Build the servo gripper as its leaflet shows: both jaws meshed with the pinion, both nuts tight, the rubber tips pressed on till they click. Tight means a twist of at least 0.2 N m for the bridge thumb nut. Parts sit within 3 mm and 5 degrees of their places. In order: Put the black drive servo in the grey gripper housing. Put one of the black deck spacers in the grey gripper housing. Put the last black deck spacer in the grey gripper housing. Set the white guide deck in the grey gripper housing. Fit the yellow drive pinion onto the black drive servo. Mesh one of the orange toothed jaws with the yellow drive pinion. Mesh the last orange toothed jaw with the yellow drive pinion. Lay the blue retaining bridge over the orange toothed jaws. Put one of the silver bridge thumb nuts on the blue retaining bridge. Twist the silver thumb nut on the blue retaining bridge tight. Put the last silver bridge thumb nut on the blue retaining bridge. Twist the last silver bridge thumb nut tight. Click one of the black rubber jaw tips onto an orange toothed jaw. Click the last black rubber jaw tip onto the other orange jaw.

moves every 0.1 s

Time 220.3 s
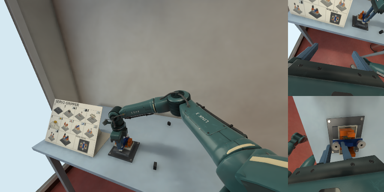C522 R462621353501600499503501600031e531542337 L388596288520569569596500472110e375565175

R500500500500447500500
R500500500499447500500
R500500500499448500500e499500500
R500500500500448500500
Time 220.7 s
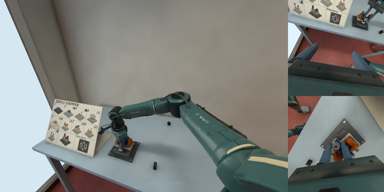C522 R462621353501600498430502571031e531543337 L388596288520569569596500472110e375565175

R500500500500447500500
R501501500499447500500
R500500500499447500500
R500499500500448500500
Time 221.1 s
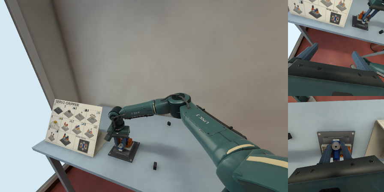C522 R462621353501600498400501498031e531545337 L388597288520569569596500472110e375565175

R500500500500448500500
R500501500499451500500
R500500500499469500500
hold
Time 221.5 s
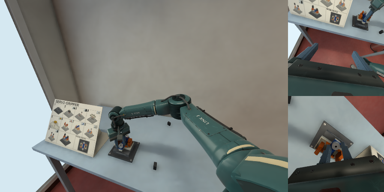C522 R462621353501600498417500445031e532546337 L388597288520569569596500472110e375565175

hold
R500500500500500500481
hold
hold
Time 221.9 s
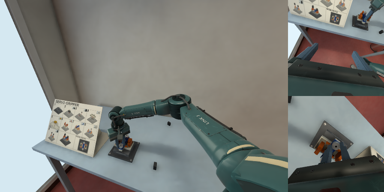C522 R462621353501600498417500444025e532546337 L388597288520569569596500472110e375565175

hold
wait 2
R499500500501522500500e500495499
R499500500501545500500
R500500500500552500500
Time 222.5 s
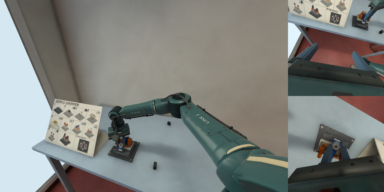C522 R462621353501600498403500475024e532544337 L388596288520569569596500472110e375565175

R500500500500552500500
R500500500501552500500
R500500500501552500500
R500500500500552500500e497496500
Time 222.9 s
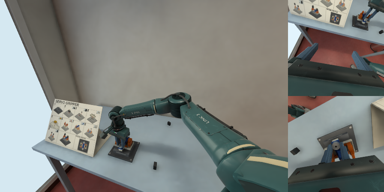C522 R462621353501600499415501552024e532544337 L388596288520569569596500472110e375565175

R500500500500552500500
R500500500500552500500
R500500500500553500500
R500500500500552500500e499494499
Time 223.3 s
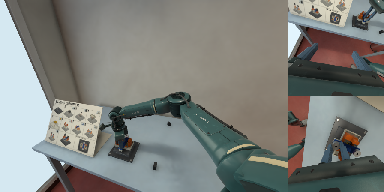C522 R462621353501600498478502597024e531543337 L388597288520569569596500472110e375565175

R500500500500552500500 Le499499500
R500500500500552499500
R500500500500552499500
R500500500501552500500
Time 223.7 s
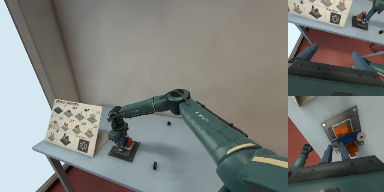C522 R462621353501600498554502584024e530540337 L388596288520569569596500472110e375564175

R500500500501553500500
R500500500500553499500
R500500500500552499500
R500500500501552499500
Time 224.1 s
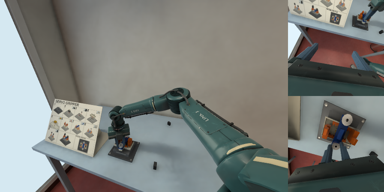C522 R462621353500600498598500519024e530539337 L388596288520569569596500472110e375564175

R500500500501551499500
R500500500500545499500
R500500500500538500500
R500500500500535500500
